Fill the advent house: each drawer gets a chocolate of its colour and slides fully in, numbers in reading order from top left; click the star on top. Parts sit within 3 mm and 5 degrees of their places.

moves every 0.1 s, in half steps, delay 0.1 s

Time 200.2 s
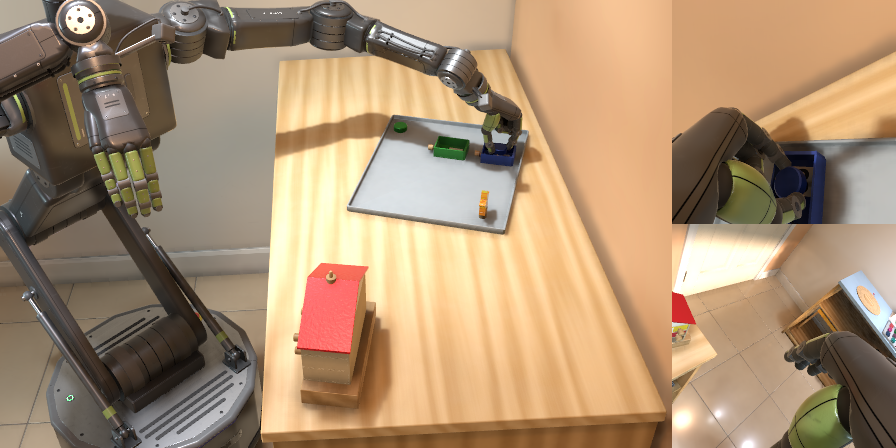C538 R427662484499600500543500410096t515488623i521606624m504606625r487607622l472604602e346635480 L579745626500600501404500474013t515473624i515434625m507455563r489458556l478458551e489685657

L497510501t500497499i500503499
L497502501t500501500i500499500
Lt500503500i499497500
Lt500504500i500497500
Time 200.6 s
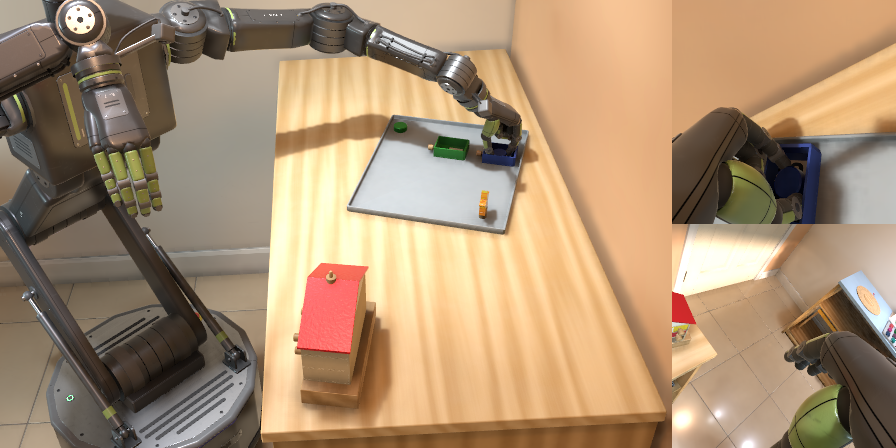C538 R427662485500600500543500410096t515488623i521606624m504606625r487607622l472604602e346635480 L579748626500600500404500474015t515474624i515432626m507455563r489458556l478458551e489685657

hold
Li500498500
hold
Lt500502500i500498500
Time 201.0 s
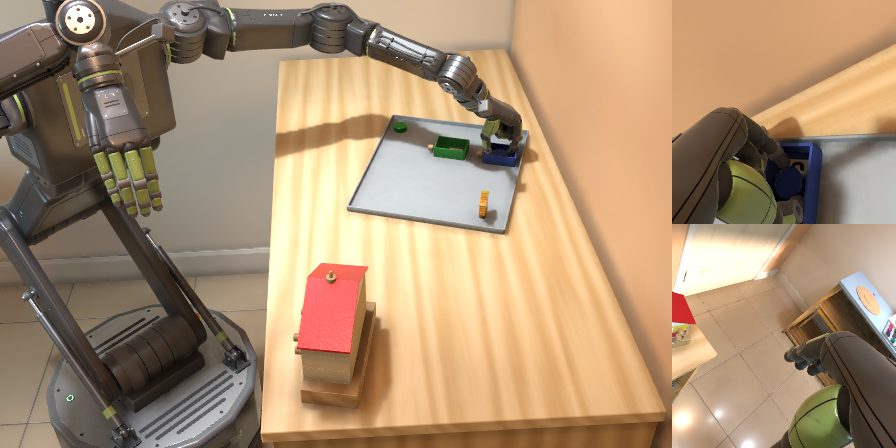C538 R427662485500600500543500410096t515488623i521606624m504606625r487607622l472604602e346635480 L579747626500600500404500473018t515476624i515431625m507455563r489458556l478458551e489685657

Lt500503500i500498500
Li500497500
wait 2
L497476501t500504501
L496456502502504501500t500510501i500491500m500501503r500501502l500501501
L494460505508522496500t500512500i500488500m500501506r501503503l501502505
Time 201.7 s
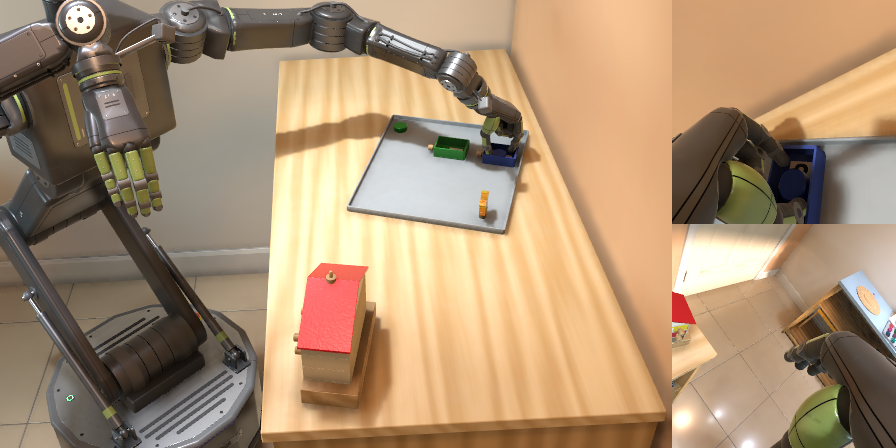C538 R427662485499600500543500410096t515488623i521606624m504606625r487607622l472604602e346635480 L579743626500600500403500475025t515481625i515426625m507456564r490458556l478458551e489684658

L494476505515540489500t500508500i500491500m500500506r500501506l500501503
L493488507519550486500i500496500m500500506r500501504l501502503
L493494507520554485500m500500505l501502503
L493498507520556485500m500500504r500500502
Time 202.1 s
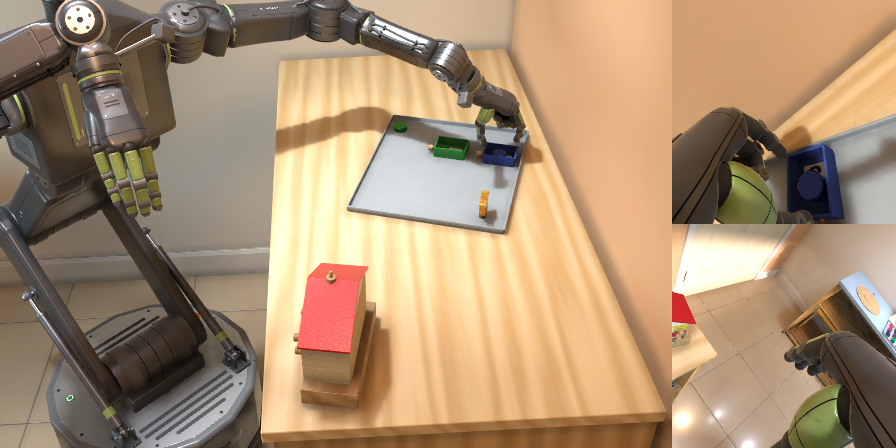C538 R427662485500600500543500410096t515488623i521606624m504606625r487607622l472604602e346635480 L579740628512599511401510510037t515489625i515418625m507456572r490460562l479461556e485681666

L493498507520556485500r500500502
L492498509521554483500r500500502l500500501
L492500509521556483500r500500502l500500501
L492500509520556485500r500500502
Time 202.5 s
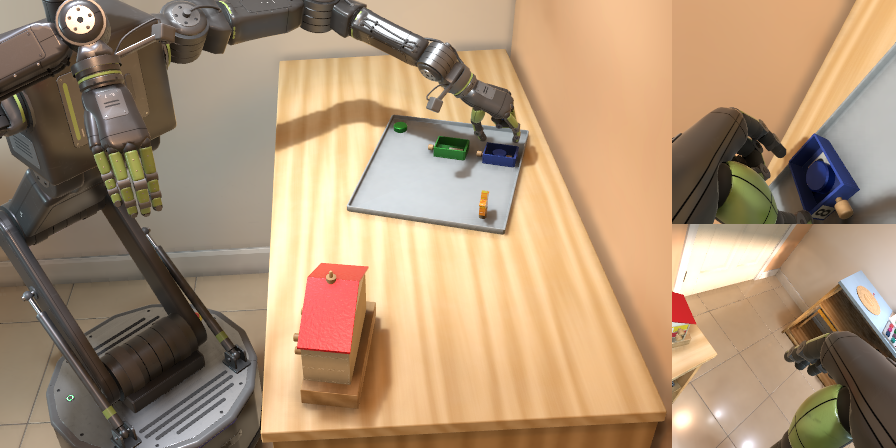C538 R427662485500600500543500410096t515488623i521606624m504606625r487607622l472604602e346635480 L578741630530594518416517551037t515489625i515418625m507456574r490460564l479462558e481679673

L492500512519554486500l500499501
L492500512518550488500
L492500509518544488500
L493500507515542489500
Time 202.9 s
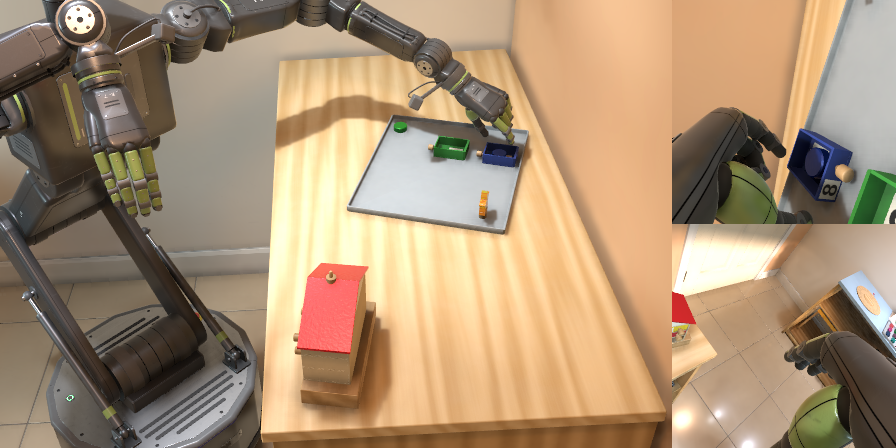C538 R427662485500600500543500410096t515488623i521606624m504606625r487607622l472604602e346635480 L577741632545588517442514580037t515489625i515418625m507456574r490460566l478461559e479677676

L494500505515540489500
L495498507515540489500
L493498507515542489500
L492498509516546487500
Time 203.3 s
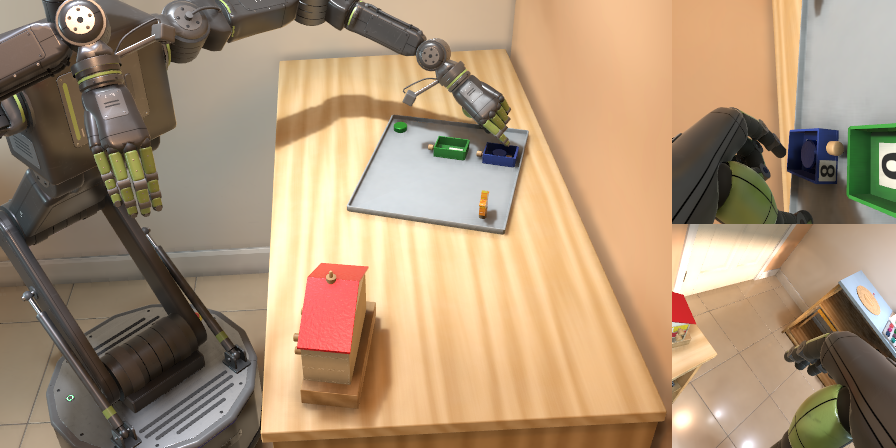C538 R427662485500600500543500410096t515488623i521606624m504606625r487607622l472604602e346635480 L577742634556582511469508595037t515489625i515418625m507456574r490460566l478461559e479677677

L493498510516546487500
L495498507512536489500
L496498502507524493500
hold
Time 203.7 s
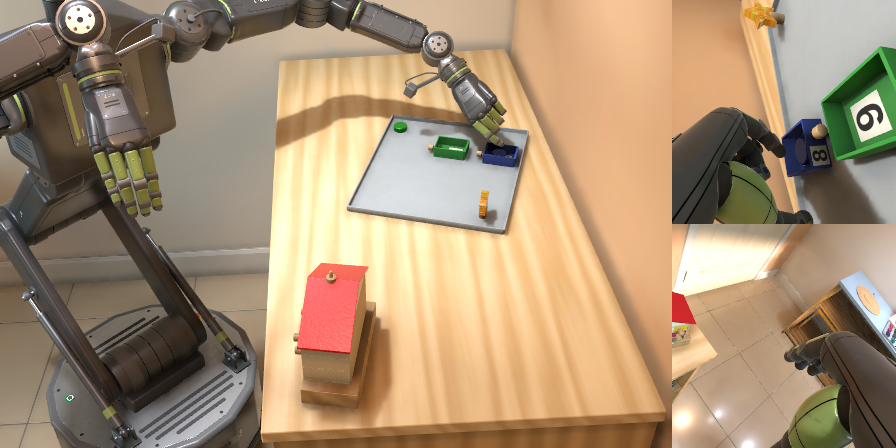C538 R427662485500600500543500410096t515488623i521606624m504606625r487607622l472604602e346635480 L577742635564577503495501600037t515489625i515418625m507456574r490460566l478461559e479679676

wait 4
L497496501
hold
hold
L495506507503502499500
L496516509
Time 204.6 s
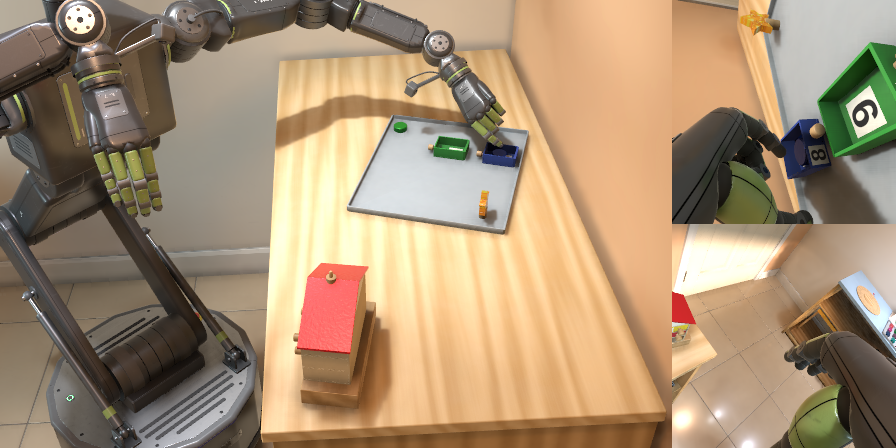C538 R427662485500600500543500410096t515488623i521606624m504606625r487607622l472604602e346635480 L577742636564576502497500600037t515489625i515418625m507456574r490460566l478461559e479679676

L498516506
L500512500
L503506495
L506500492
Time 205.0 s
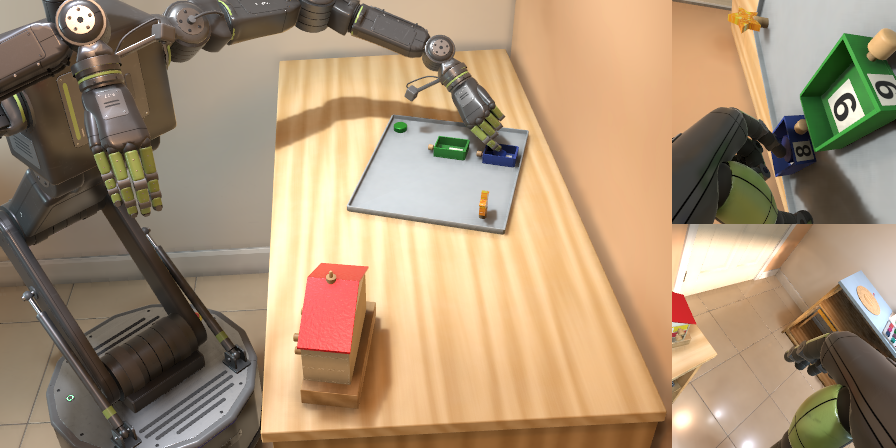C538 R427662485500600500543500410096t515488623i521606624m504606625r487607622l472604602e346635480 L577746636564576502497499600037t515489625i515418625m507456574r490460566l478461559e480681675

hold
hold
hold
hold
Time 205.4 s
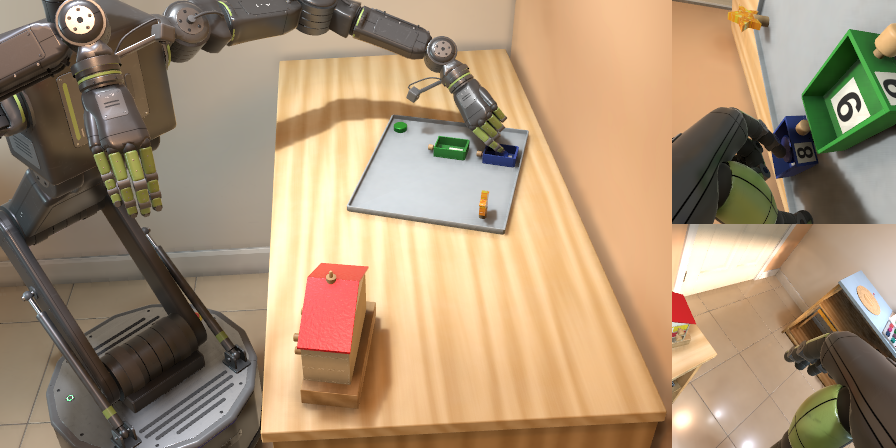C538 R427662485500600500543500410096t515488623i521606624m504606625r487607622l472604602e346635480 L578746635564576502497499600037t515489625i515418625m507456574r490460566l478461559e480682674

L495480497500504500500
L490464493500512500500
L479466485500530500500
L468482480500548500500
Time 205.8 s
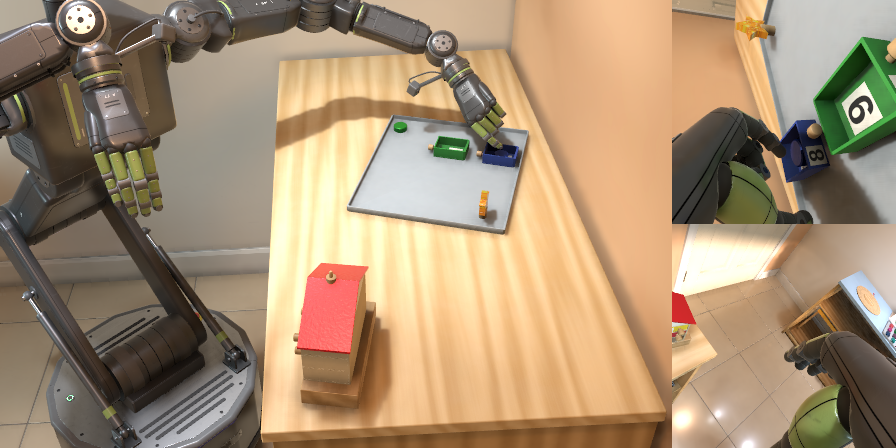C538 R427662485500600500543500410096t515488623i521606624m504606625r487607622l472604602e346635480 L576741634564577495508499600037t515489625i515418625m507456574r490460566l478461559e480680675

L470492480500544500500
L479494485498532499500
L487496491500518500500
L495496497500506500500
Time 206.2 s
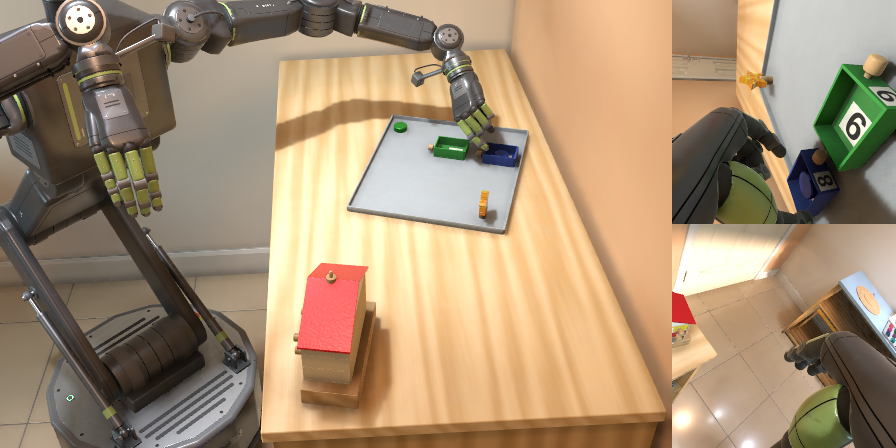C538 R427662485499600500543500410096t515488623i521606624m504606625r487607622l472604602e346635480 L571740630561576479533499594037t515489625i515418625m507456574r490460566l478461559e481683672

hold
hold
L501512496
L505526493499500502500t500495500i500506500
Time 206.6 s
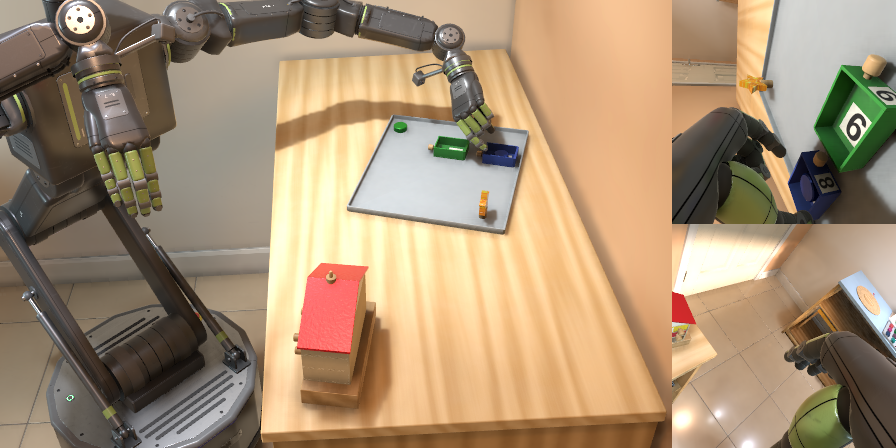C538 R426662485500600500543500410096t515488623i521606624m504606625r487607622l472604602e346635480 L572741629561576479533500594037t515489625i515418625m507456574r490460566l478461559e482684671

L503532495t500498500i500502500
L501526498t501491499i501509499m500500499r500499499l501500499
L498516499t500496500i500505500m500500501r500500501l501500500
L497502501t500499500i500502500r500500501
